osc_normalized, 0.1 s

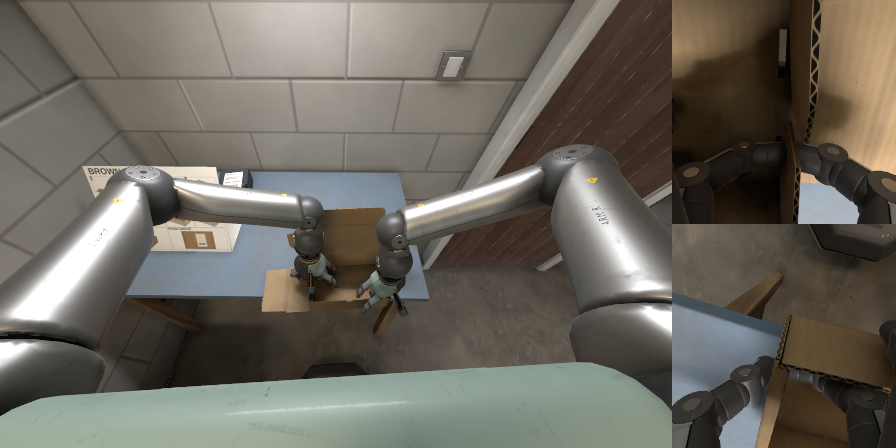R 373 -166 44, 7 -10 -99, -29 95 -12, 4, tips 0 -14 143, 23 78 145, 0 7 141, -23 77 145. L 441 62 18, 0 7 -100, 2 100 7, 0, tips 0 11 129, 23 -83 142, 0 -5 130, -23 -84 142. Base. Head -3 52. Camera 125 -3 707, 62 -3 -79, -5 -100 0

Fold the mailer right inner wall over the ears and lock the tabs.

[0.007, 0.004, 0.015, 0.030, 0.007, -0.010, 1.00, 0.000, -0.024, 0.012, 0.000, 0.000, 0.000, 0.000, 0.032, 0.021, 0.000, 0.000, 0.000, 0.000, 0.000, 0.000, 0.000, 0.000, 0.000, 1.00, 0.000, 0.000, 0.000, 0.000, 0.000, 0.000, 0.000, 0.000, 0.000, 0.000, 0.000, 0.000, 0.000, 0.000, 0.000, 0.000, 0.000]
